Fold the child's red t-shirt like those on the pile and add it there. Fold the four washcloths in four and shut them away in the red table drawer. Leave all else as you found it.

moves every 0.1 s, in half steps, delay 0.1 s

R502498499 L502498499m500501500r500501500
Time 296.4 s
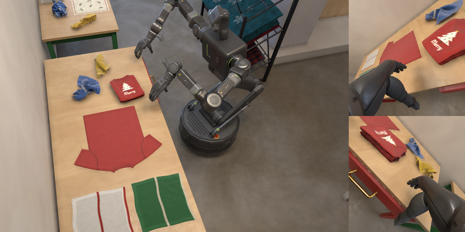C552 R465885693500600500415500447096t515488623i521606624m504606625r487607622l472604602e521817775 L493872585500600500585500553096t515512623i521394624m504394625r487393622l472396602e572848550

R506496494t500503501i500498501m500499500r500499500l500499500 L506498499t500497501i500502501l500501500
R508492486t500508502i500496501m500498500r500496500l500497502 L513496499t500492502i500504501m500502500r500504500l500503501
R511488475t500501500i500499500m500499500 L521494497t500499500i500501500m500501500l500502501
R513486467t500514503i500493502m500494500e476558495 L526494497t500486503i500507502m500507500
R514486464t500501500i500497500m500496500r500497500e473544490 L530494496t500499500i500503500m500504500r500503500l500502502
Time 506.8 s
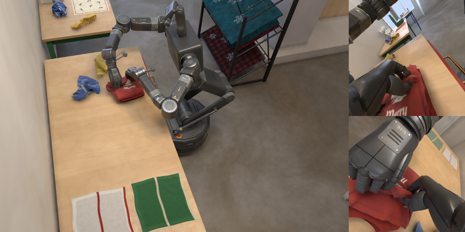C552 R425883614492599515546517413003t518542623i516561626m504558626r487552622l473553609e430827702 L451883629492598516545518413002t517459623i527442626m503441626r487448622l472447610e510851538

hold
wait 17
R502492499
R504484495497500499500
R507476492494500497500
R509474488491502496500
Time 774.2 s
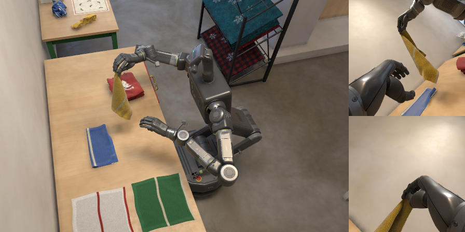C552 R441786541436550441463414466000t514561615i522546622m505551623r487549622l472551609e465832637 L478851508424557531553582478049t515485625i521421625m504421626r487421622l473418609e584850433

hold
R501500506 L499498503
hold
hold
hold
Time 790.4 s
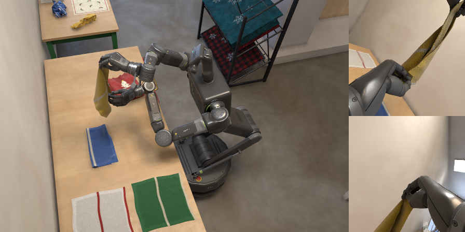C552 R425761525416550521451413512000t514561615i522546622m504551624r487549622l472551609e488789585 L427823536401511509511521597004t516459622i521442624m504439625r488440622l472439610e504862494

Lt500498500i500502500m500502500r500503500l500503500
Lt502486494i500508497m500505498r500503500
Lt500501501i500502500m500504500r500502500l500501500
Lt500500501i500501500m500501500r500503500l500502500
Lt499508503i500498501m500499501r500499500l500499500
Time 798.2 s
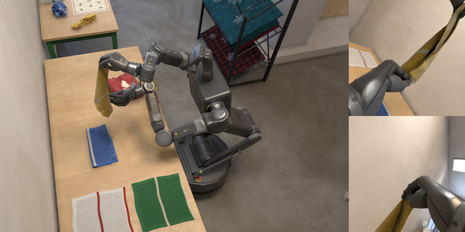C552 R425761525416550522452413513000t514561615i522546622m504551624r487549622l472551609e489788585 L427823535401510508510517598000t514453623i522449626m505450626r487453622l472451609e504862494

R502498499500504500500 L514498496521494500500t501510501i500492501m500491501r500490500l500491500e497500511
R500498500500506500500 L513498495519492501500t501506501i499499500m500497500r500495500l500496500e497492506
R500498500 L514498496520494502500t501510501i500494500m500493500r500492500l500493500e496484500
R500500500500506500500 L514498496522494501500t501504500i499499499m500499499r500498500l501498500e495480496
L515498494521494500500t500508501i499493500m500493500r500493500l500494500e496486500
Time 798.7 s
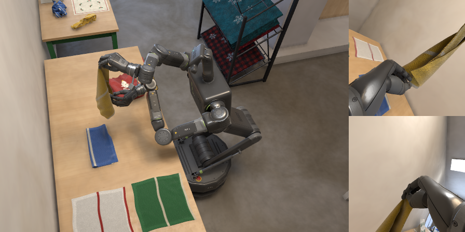C552 R424761525417550526452413515000t514561615i522546622m504551624r487549622l472551609e491788581 L431823534400508505505498600003t515462624i522444626m504444625r487443622l472442609e503860496

R500498500500506500500 L514498496521494500500t500503500i499498500m500498500r500498500l500498500e495488503
R500498500500506500500 L514498496519494501500t500507500i500494500m500494500r500494500l500493500e495486499
R500496500500506500500 L514496496519494501500t500502500i500499500m500499500r500499500l500498500e495482496
L511498496516494500500t500505500i500496500m500495500r500496500l500495500
R502496503501502502500 L511498498512496500500i500497500m500497500
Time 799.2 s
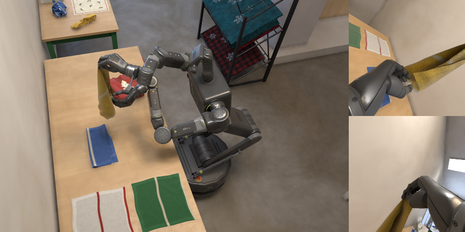C552 R424761525419550529453414517000t514561615i522546622m504551624r487549622l472551609e493789578 L433823532400507501500482598015t515468624i521438626m504438625r487438622l472436609e502857496

R502498503 L507498500507498500500
R501498502500502500500
hold
R503498501
hold
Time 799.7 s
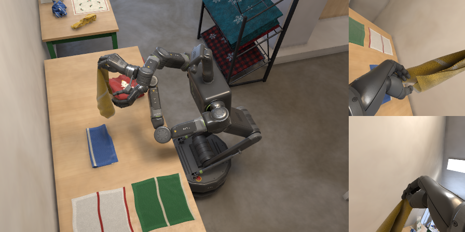C552 R424761525419550530453413517000t514561615i522546622m504551624r487549622l472551609e494789577 L434823532400507500499479598020t515471624i521436626m504436625r487436622l472433609e502857497

L501498502
hold
hold
hold
hold
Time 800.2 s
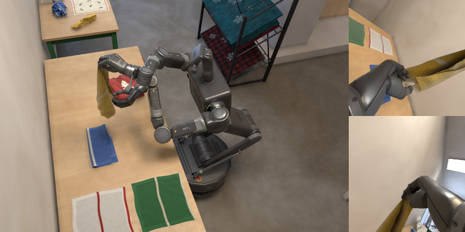C552 R424761525419550530453413517000t514561615i522546622m504551624r487549622l472551609e494789577 L434823532400507500499479598020t515471624i521436626m504436625r487436622l472433609e502857497

hold
hold
hold
hold
hold
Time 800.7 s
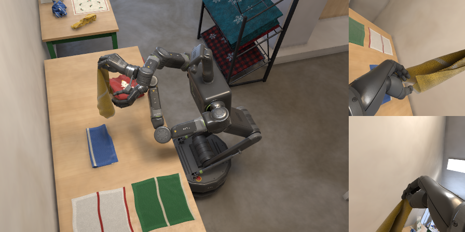C552 R424761525419550530453413517000t514561615i522546622m504551624r487549622l472551609e494789577 L434823532400507500499479598020t515471624i521436626m504436625r487436622l472433609e502857497

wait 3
L500496507
L498496513
L496496516
L493496516e495490507
L492496514e496484505
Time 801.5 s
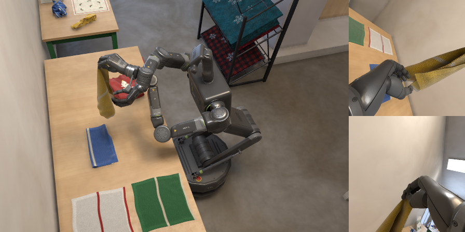C552 R424761525419550530453413517000t514561615i522546622m504551624r487549622l472551609e494789577 L433823533400507500499479598020t515471624i521436626m504436625r487436622l472433609e502857498

L489496513e497482502
L486498513e497482502
L484498512e495482503
L479498508e495482503
L476498507e497482502
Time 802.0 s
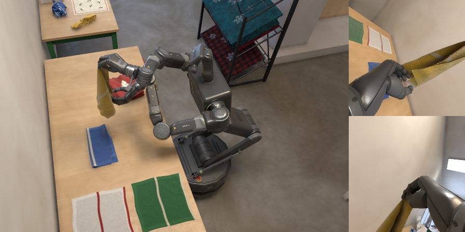C552 R424761525419550530453413517000t514561615i522546622m504551624r487549622l472551609e494789577 L429823537400507500499479598020t515471624i521436626m504436625r487436622l472433609e500852500

hold
hold
L503498501
hold
hold
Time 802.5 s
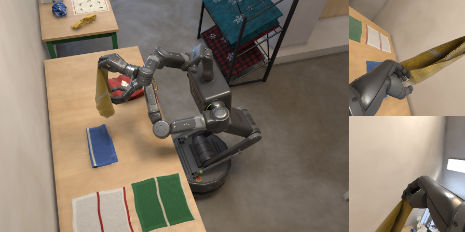C552 R424761525419550530453413517000t514561615i522546622m504551624r487549622l472551609e494789577 L427823537400507500499479598020t515471624i521436626m504436625r487436622l472433609e500850500

hold
hold
hold
hold
hold
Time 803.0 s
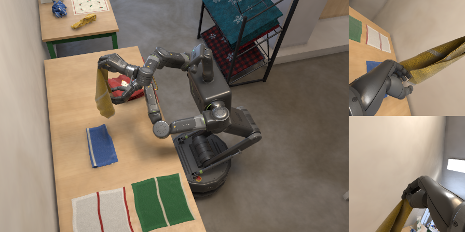C552 R424761525419550530453413517000t514561615i522546622m504551624r487549622l472551609e494789577 L426823537400507500499479598020t515471624i521436626m504436625r487436622l472433609e500850500

hold
hold
hold
hold
L499498498
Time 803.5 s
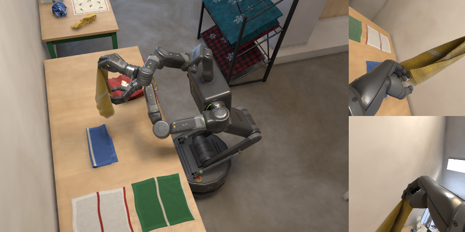C552 R424761525419550530453413517000t514561615i522546622m504551624r487549622l472551609e494789577 L426823537400507500499479598020t515471624i521436626m504436625r487436622l472433609e500850500

L496498493e500490488
L496498489e501484481
L496498489e501484481
Le501492490
L502498499
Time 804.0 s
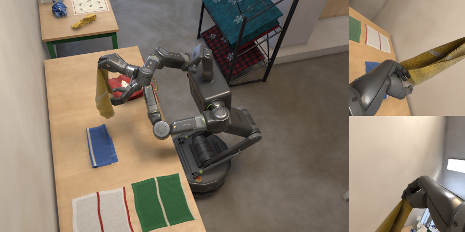C552 R424761525419550530453413517000t514561615i522546622m504551624r487549622l472551609e494789577 L425823535400507500499479598020t515471624i521436626m504436625r487436622l472433609e500848497

hold
hold
hold
hold
hold
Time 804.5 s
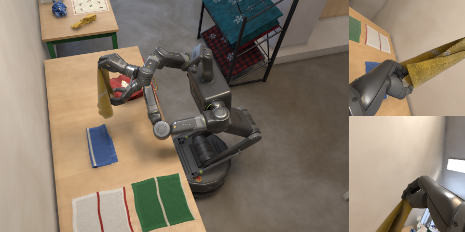C552 R424761525419550530453413517000t514561615i522546622m504551624r487549622l472551609e494789577 L425823535400507500499479598020t515471624i521436626m504436625r487436622l472433609e500847497

hold
hold
hold
hold
hold
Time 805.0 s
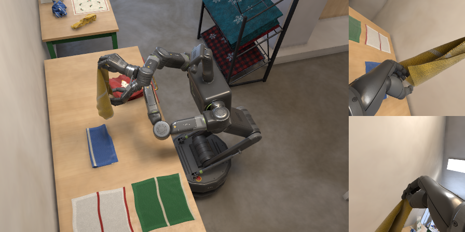C552 R424761525419550530453413517000t514561615i522546622m504551624r487549622l472551609e494789577 L425823535400507500499479598020t515471624i521436626m504436625r487436622l472433609e500847497

hold
hold
hold
hold
hold
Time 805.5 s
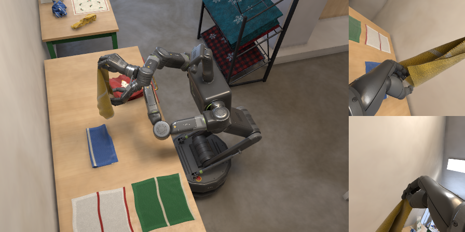C552 R424761525419550530453413517000t514561615i522546622m504551624r487549622l472551609e494789577 L425823535400507500499479598020t515471624i521436626m504436625r487436622l472433609e500847497

hold
hold
hold
hold
hold
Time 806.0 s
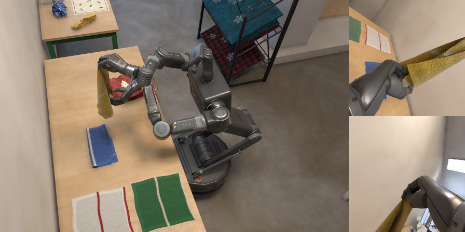C552 R424761525419550530453413517000t514561615i522546622m504551624r487549622l472551609e494789577 L425823535400507500499479598020t515471624i521436626m504436625r487436622l472433609e500847497

hold
hold
hold
hold
hold
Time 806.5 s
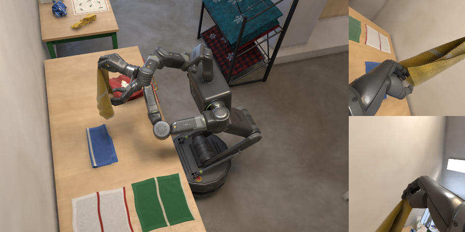C552 R424761525419550530453413517000t514561615i522546622m504551624r487549622l472551609e494789577 L425823535400507500499479598020t515471624i521436626m504436625r487436622l472433609e500847497

hold
hold
hold
hold
hold
hold
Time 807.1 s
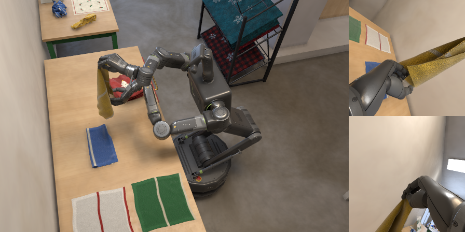C552 R424761525419550530453413517000t514561615i522546622m504551624r487549622l472551609e494789577 L425823535400507500499479598020t515471624i521436626m504436625r487436622l472433609e500847497

hold
hold
hold
Lt500497500i500503500m500502500r500502500l501502500
Lt501494499i500504499m500501500r500506500l501506500
L503498501t500498500i500502500m500502500r500502500l500502500e500490493
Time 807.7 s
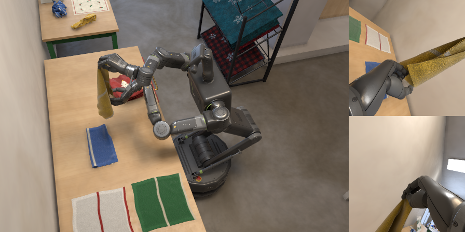C552 R424761525419550530453413517000t514561615i522546622m504551624r487549622l472551609e494789577 L425823535400507500499479598018t515469624i521437626m504437625r487437622l472434609e500847497

Lt501494499i500504499r500504500l500505500
Lt501488496i500507498m500504499r500503500
Lt500502500i500499500m500501500r500498500l500498500
Lt499503501i500499501m500502500r500499500l500499500
Lt500499500i500501500m500501500r500503500l500503500
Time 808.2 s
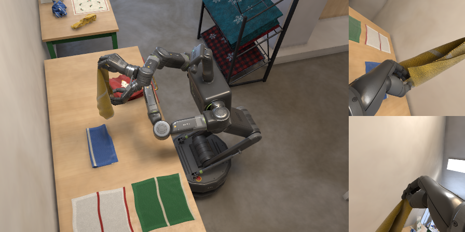C552 R424761525419550530453413517000t514561615i522546622m504551624r487549622l472551609e494789577 L425823535400507500499479598004t516460622i521443624m504440625r487441622l472439610e500846496

L503500501t502484495i499509497m500504498
Lt500501501i500500501m500501500r500500499l500499500
Lt500497500i500502500m500502500r500502500l500502500
Lt502483493i500510496m500505499r500503500l500503500
Lt504469483i499519491m501510496r500505500l500505500
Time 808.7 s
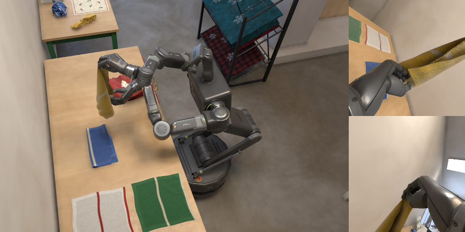C552 R424761525419550530453413517000t514561615i522546622m504551624r487549622l472551609e494789577 L425823535400507500499479598002t516460623i521444625m504442624r487443622l472441610e500846496

L503498501t504470483i499519492m501509496
Lr500502500l500502500
Lt504471484
Lt504471484i495519492m500506498r500502500l501502500
hold
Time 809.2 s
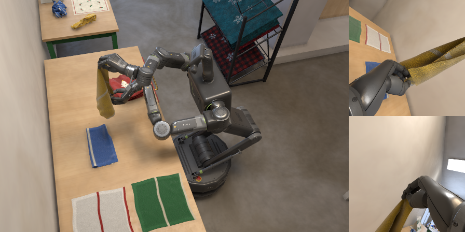C552 R424761525419550530453413517000t514561615i522546622m504551624r487549622l472551609e494789577 L426823535400507500499479598000t516454621i525446625m505447623r487447622l472445610e500846496

Lm500508497r500502500l500502499
Lt504473484i493518491r500502500l500502499
Li493519491m501509496
hold
hold
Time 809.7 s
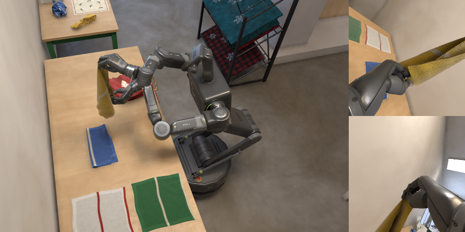C552 R424761525419550530453413517000t514561615i522546622m504551624r487549622l472551609e494789577 L426823535400507500499479598000t514452621i523445625m504447624r487450622l472448609e500846496

Li497521490
Li498521490m500509496
hold
Lr500501500l500501500
hold
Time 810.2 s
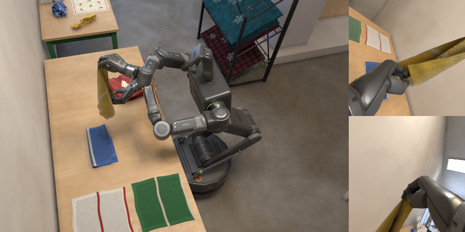C552 R424761525419550530453413517000t514561615i522546622m504551624r487549622l472551609e494789577 L426823535400507500499479598000t514452620i522445625m504447624r487450622l472448609e500846496

hold
hold
hold
hold
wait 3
R503500505499500498500 L513498502495502499500
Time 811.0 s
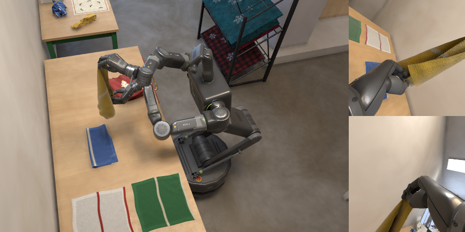C552 R424761525419550530453413517000t514561615i522546622m504551624r487549622l472551609e494789577 L426823535400507500499479598000t513452620i522445625m504447624r487451622l472449609e500846496

R501506509498500497500 L525498504488504495500e504510491
R499510514496502493500 L539496503480506493500e506518487
R498516517495502491500 L546496503475508494500e506528487
R498518520495504491500 L549496504473510493500e511556498
R498520520495504491500 L548498500472510491500e513568506
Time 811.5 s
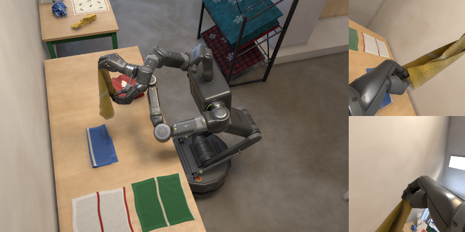C552 R423764527422555530449416520000t514561615i522546622m504551624r487549622l472551609e492789579 L433823535401512504503493600000t513452620i522446625m504447624r487451622l472449609e501849494

R499520522494504490500 L545496497473510490500e514556501
R500522521494502490500 L540496493472510491500e512534488
R500522521496502489500e488498519 L533496490472510491500e511514475
R500524521496502489500e492494518 L528498488472510491500
R501524522496504489500e492494518 L523496484472508491500
